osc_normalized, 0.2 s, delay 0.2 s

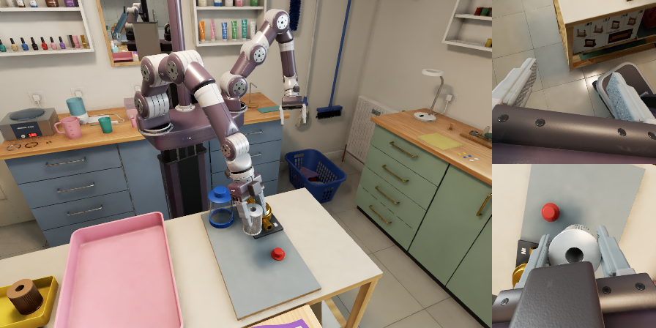R 598 -121 1071, 39 4 -92, 13 -99 1, 58. L 237 415 1109, 54 -35 -77, -64 -76 -10, 94. Base. Camera 1068 -531 1654, -66 53 -54, 61 79 1

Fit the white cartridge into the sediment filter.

[-0.175, 0.200, 0.099, 0.003, -0.001, 0.126, -0.18, 0.000, 0.000, 0.000, 0.000, 0.000, 0.000, -1.00, 0.000, 0.000, 0.000]
